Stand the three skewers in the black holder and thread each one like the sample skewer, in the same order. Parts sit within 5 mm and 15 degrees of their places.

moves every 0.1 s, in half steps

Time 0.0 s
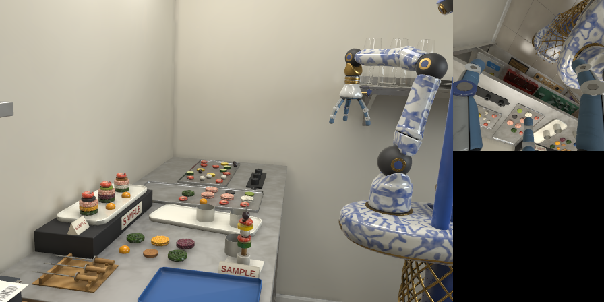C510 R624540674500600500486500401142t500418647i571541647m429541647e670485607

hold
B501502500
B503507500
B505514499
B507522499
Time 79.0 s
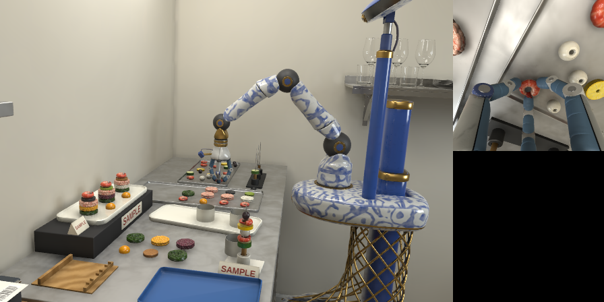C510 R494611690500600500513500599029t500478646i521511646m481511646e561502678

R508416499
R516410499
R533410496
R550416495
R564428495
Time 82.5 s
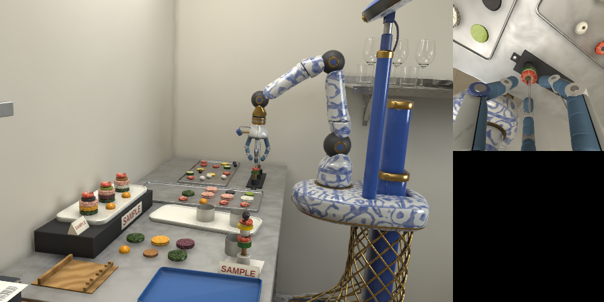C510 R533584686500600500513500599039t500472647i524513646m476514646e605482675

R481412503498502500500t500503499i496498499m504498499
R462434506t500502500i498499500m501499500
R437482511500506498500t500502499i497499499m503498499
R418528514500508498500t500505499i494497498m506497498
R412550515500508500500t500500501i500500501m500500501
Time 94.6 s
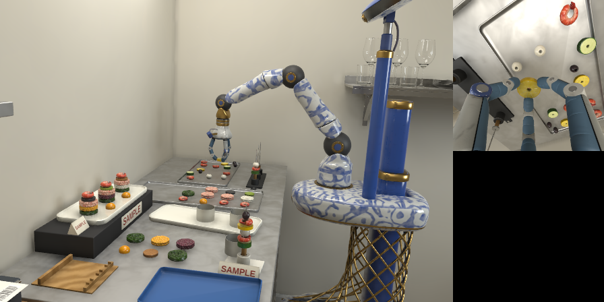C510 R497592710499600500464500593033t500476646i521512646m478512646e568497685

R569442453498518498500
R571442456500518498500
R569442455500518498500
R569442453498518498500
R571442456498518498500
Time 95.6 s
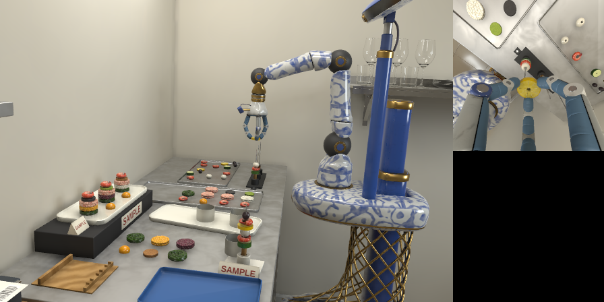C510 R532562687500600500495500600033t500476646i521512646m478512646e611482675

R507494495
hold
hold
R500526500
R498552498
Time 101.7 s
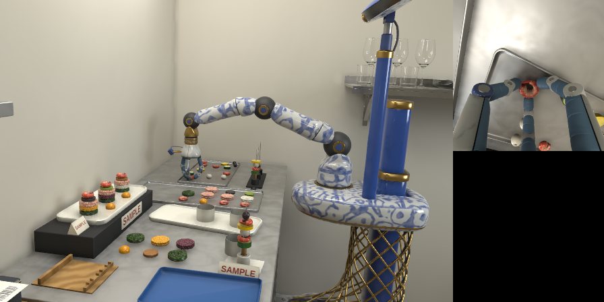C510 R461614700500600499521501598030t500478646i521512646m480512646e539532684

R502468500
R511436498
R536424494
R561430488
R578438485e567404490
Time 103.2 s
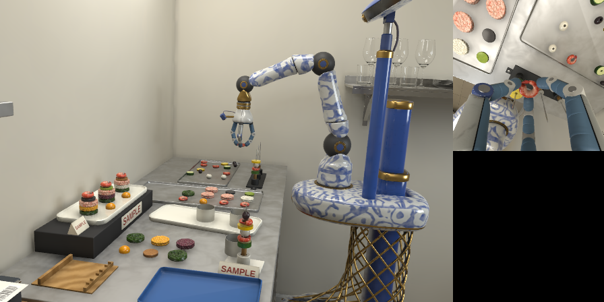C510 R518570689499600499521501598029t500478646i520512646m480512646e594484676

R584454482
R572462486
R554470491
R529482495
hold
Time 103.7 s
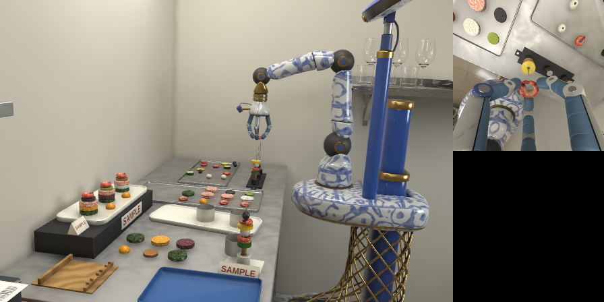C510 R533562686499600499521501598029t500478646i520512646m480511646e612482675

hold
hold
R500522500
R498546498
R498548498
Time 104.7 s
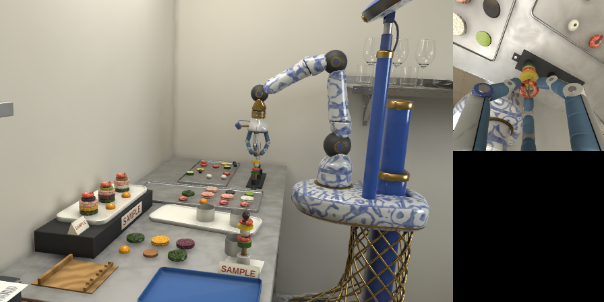C510 R533582686500600499521501598029t500478646i520512646m480512646e606482675

R502538500t500501500i499499500m501499500
R500514500t500499500i501500500m499500500
R500504500t500499500i501501500m499501500
Rt500498500i501501500m498501500
Rt500498500i502501500m498501500
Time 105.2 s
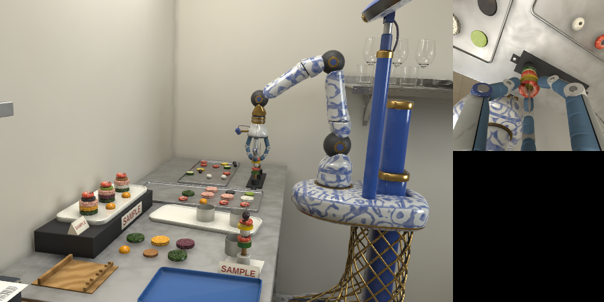C510 R533586686500600499521501598033t500476646i522513646m479512646e603483675

R500498500
Rt500498500i501501500
R500486500t500498500m499501500
R500456500t500498500m499501500
R491436506t500505500i497498500m503498500
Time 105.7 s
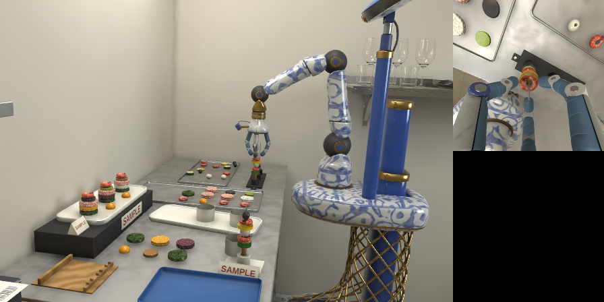C510 R532579686500600499521501598038t500473646i523514646m477514646e606482675

R472436519t500505500i496498500
R449458534i496498500
R433500545
R424530551t500505498i494497498m506497498
R421542553t500499500i501500500m499500500
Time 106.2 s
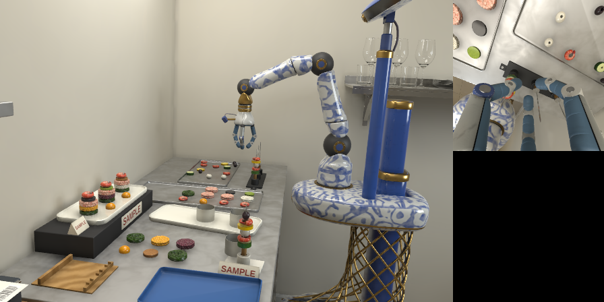C510 R516576697500600499521501598024t500480646i517510646m482510645e593485677

R421544553t500503499i497498499m503498499
R423542553t500498501i501501501m498501501
R421542553t500501500i498499500m501499500
R421542553t500498501i501501501m499501501
R421542553
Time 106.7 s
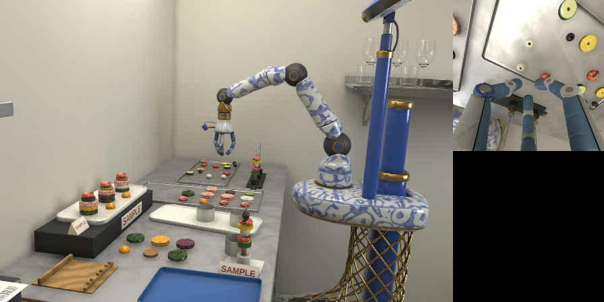C510 R495588711501600499521501598025t500479646i517510646m482510646e569496683

R423544553
R424544551
R422542551
R426540550
R440534540
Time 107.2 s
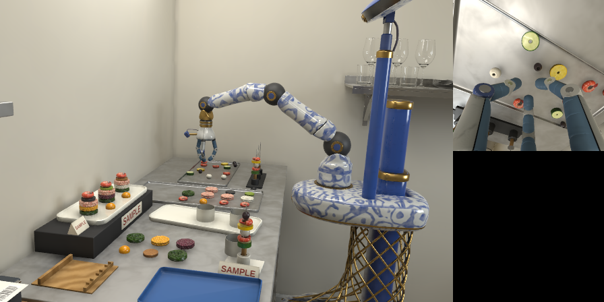C510 R475599725501600499521501598027t500478647i518511647m481511646e549518693

R459524527
R479512513
hold
hold
R500528500
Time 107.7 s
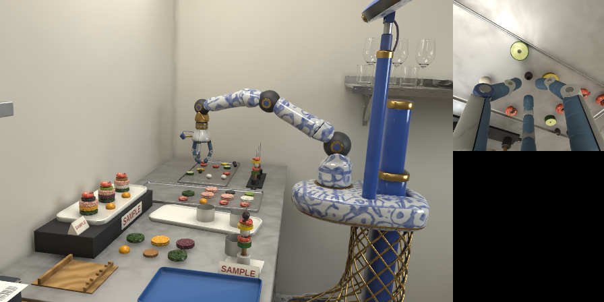C510 R471602728500600499521501598027t500478647i518511647m481511646e545526696

R500556500
R500560502
R502548500
R502526500
R500506500
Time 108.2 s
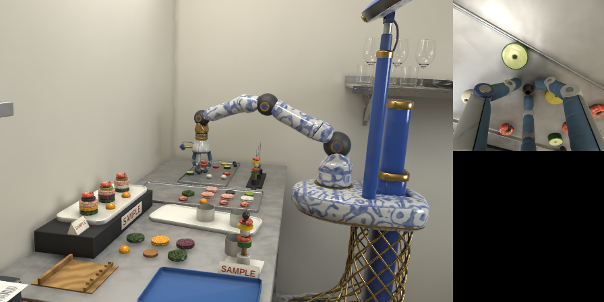C510 R471614728500600499521501598027t500478647i518511646m481511646e543529697

R500500500i501500500
Rt500503500i498498500m502499500
Rt500505500i496497500m504498500
hold
Rt500505500i496498500m504498500
Rt500505500i496498500m504498500
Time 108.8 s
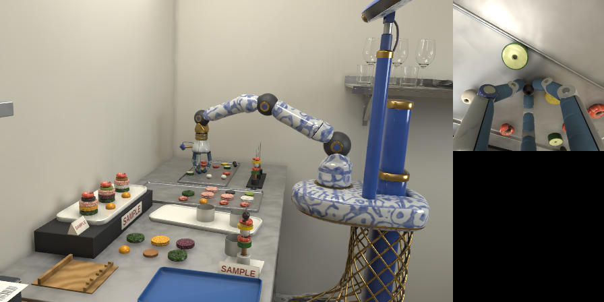C510 R471614728500600499521501598017t500484647i514508647m485509647e543529697

Rt500505500i496498500m504498500
Rt500502499i497498499m503498499
Rt500505497i493496496m507496496
hold
hold
hold
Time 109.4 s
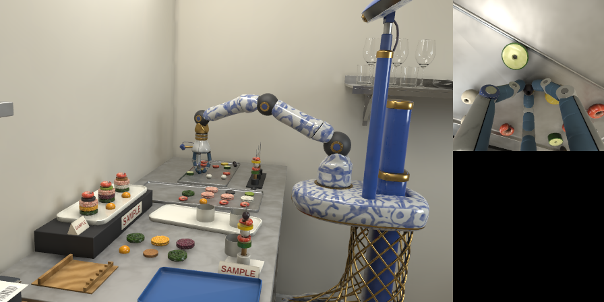C510 R471614728500600499521501598014t500485646i513508646m487508646e543529697

R502468498
R509434494
R530424479
R553432465
R567440455
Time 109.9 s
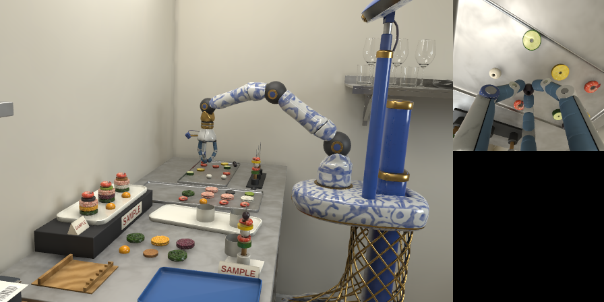C510 R479598722499600499521501598014t500485646i513508646m487508646e550516693

R574446450
R576450451
R576452451
R576452449
R576452449
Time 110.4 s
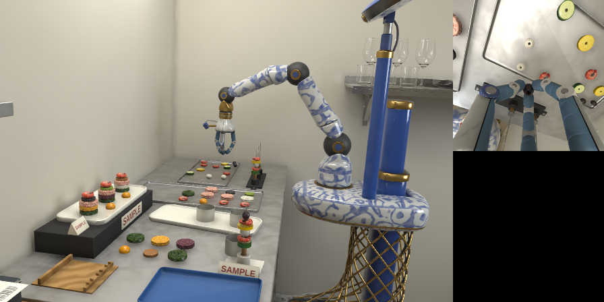C510 R500584708499600499521501598014t500485646i513508646m487508646e570495683

R576450449
R576450449
R576452449
R574452448
R574452450
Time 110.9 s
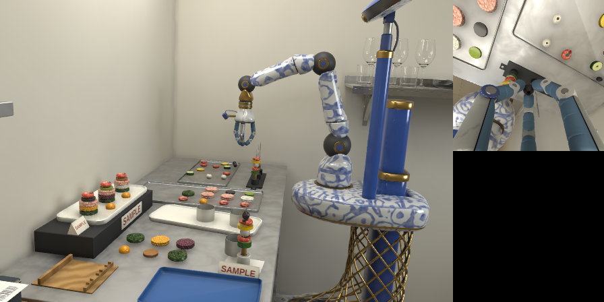C510 R518572696499600500521501598014t500485646i513508646m487508646e595484677

R574452452
R562460458
R546470468
R524484482
R507494495
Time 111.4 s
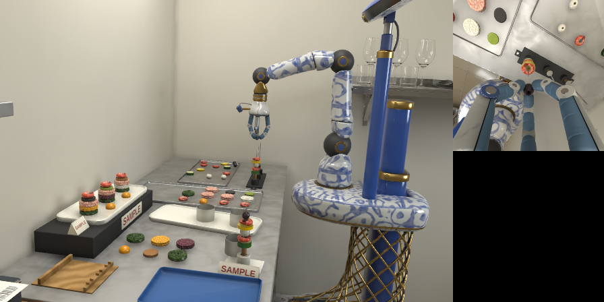C510 R533562686499600500521501598014t500485646i513508646m487508646e612482675

R500498500500500498500
hold
hold
R500528500
R500554500
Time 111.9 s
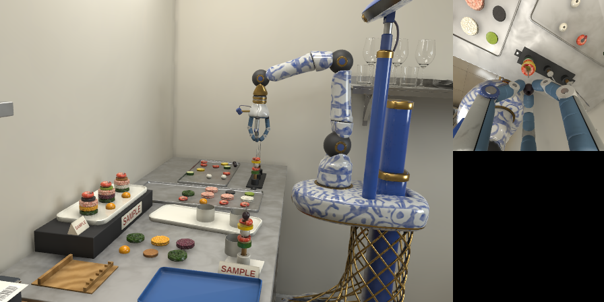C510 R533566686500600500521500598014t500485646i513508646m487508646e611482675

R502554500
R502546500
R500550500
R500554500t500503499i496497498m504497498
R500538500t500501499i498499499m501499499
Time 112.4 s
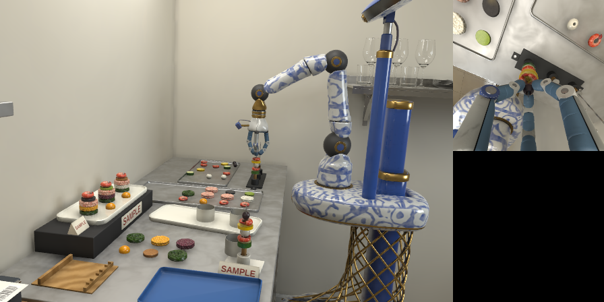C510 R533580686500600500521500598014t500485647i513508646m486508646e606482675

R500516500t500499500i501500500m499500500
Rt500499500i501501500m499501500
Rt500498500i502501500m499501500
Rt500498500i502501500m498501500
Rt500498500m498501500
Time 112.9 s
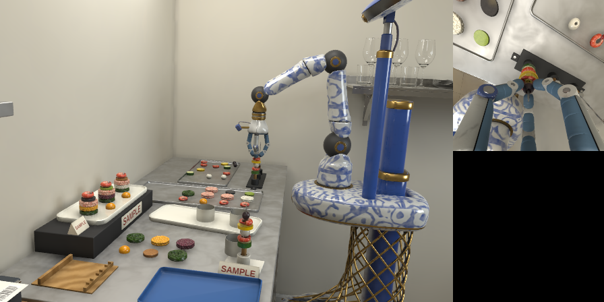C510 R533582686500600500521500598020t500482647i515509647m484509646e605482675

Rt500498500m499501500
R500484500i501501500
R499452504
R493434519t500496500i504503500m496502500
R479440547t500490500i509505500m491505500
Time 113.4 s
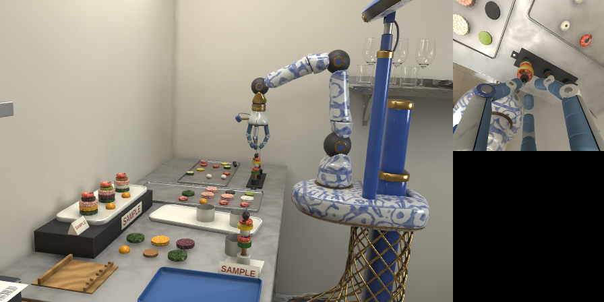C510 R532571689500600500521500598026t500478647i518511647m482511646e608482675

R467460573t500490500i509505500m491505500
R460488588
R459512592
R460528590
R462540587
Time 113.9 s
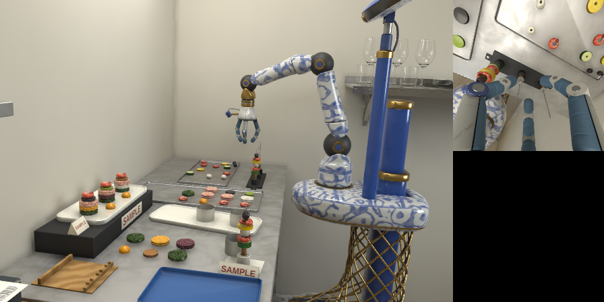C510 R521572713501600499521501598044t500470647i526515647m474515647e594485679

R465548585
R463554583
R463556581
R465556581
R465554581
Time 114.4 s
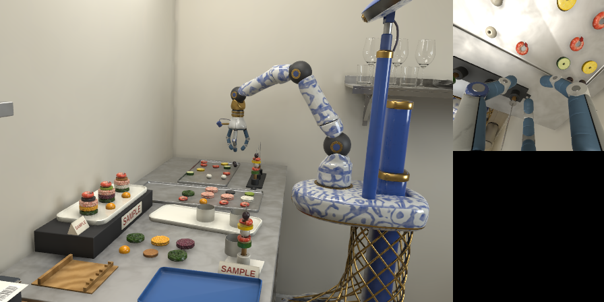C510 R511587736501600499521501598044t500470647i526515647m474515647e574494690

R465554583
R463556581
R467552573
R473542560
R483528540
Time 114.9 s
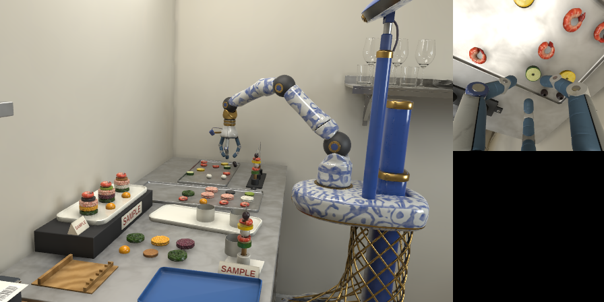C510 R503600755501600499521501598044t500470647i526515647m474515647e561509703

R493514519
hold
hold
R500528500
R500556500
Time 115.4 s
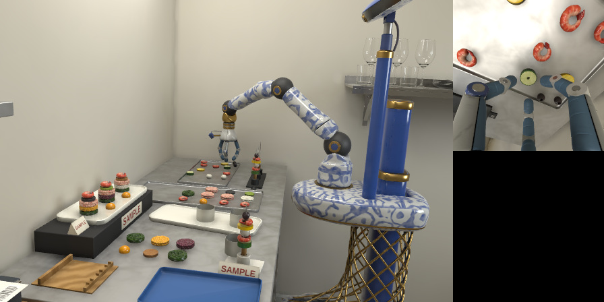C510 R503605757500600499521501598044t500470647i526515647m474515647e559512705

R498560500
R500550500
R502528498
R500508500
hold
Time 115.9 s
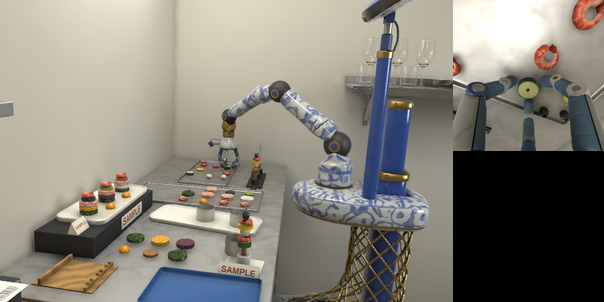C510 R503614757500600500521501598044t500470647i526515646m474515646e557515707

Rt500503500i498499500m502499500
Rt500505500i496498500m504498500
Rt500505500
R500502500t500505500i496497500m504498500
Rt500505500i496497500m504498500
Rt500505500m504497500
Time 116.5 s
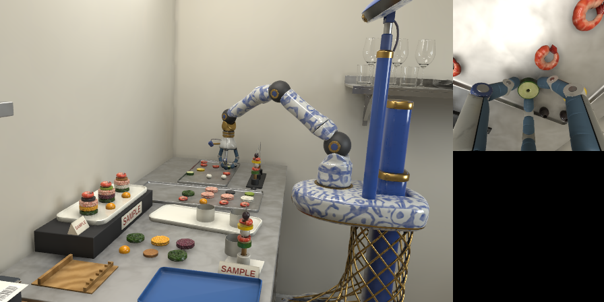C510 R502614757500600499521501598032t500476647i521512647m479513647e557515707

Rt500503500i499499500m504497500
Rt500503499i496498499m503498499
Rt500506497i493496497m506496497
hold
Rt500507498i492495497m507496497
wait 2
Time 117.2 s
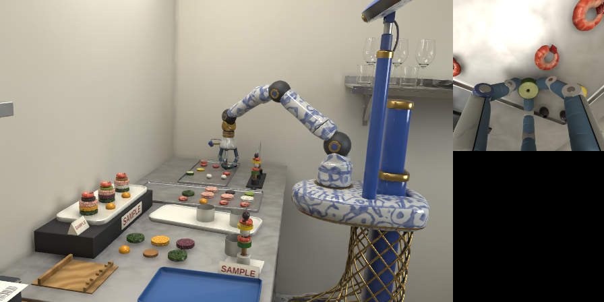C510 R502614757500600499521501598029t500478647i519512646m480512646e557515707

R502466498
R505430495500502500500
R514410480500506500500
R524410466500508500500
R532410455500512498500
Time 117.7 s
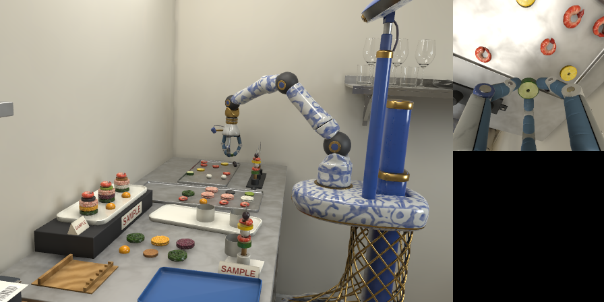C510 R506594751499600500526500597029t500478647i519512646m480512646e563506701

R535412449500514498500
R538416446498514500500
R540418444498514500500
R543424439498514498500
R549432431498514498500
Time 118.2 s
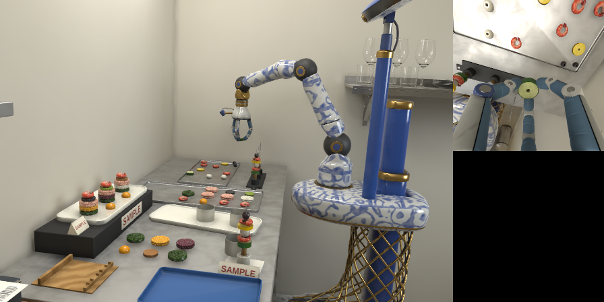C510 R517572735499600500539501592029t500478647i519512646m480512646e579491688

R553446428498514498500
R556456423498516498500
R557470417500516498500
R560480415500514498500
R551490428498510498500
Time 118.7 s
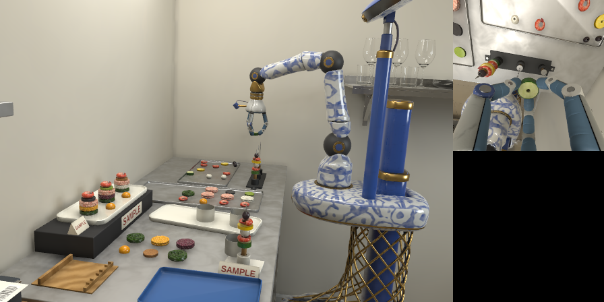C510 R533562714499600501551500586029t500478647i519512646m480512646e603483679

R538498446498508498500
R519500471498506498500
R508500491
hold
hold
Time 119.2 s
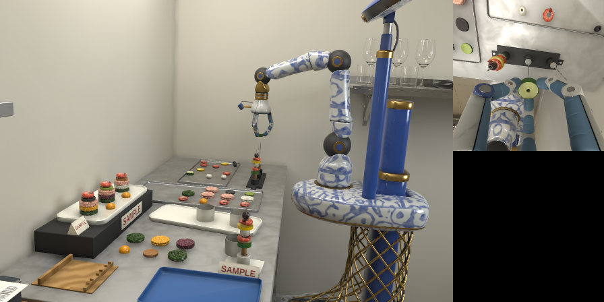C510 R537562708500600500554500584029t500478647i519512646m480512646e610482677

R498522500
R498546500
R498548502
R500542500
R502542500
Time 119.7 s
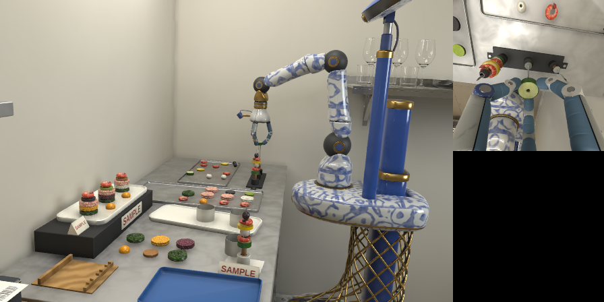C510 R536573708501600500553500584029t500478647i519512646m480512646e607482677

R502550500
R500566500
R500580500
R500580500
R502568500t500505498i495496498m505497498
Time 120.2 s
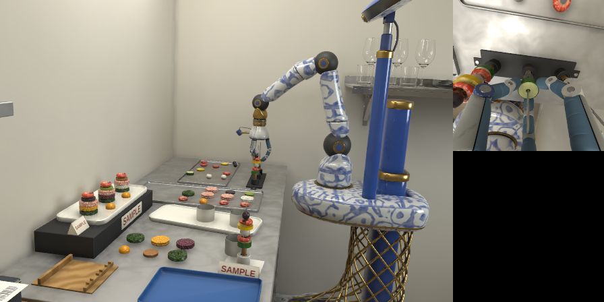C510 R536591708501600500554500584029t500478647i519512646m480512646e598484679

R502542500t500502499i498499499m502499499
R500516500t500499500i501500500m499500500
R500502500t500499500i501501500m499501500
Rt500498500i502501500m498501500
Rt500498500i502501500m498501500
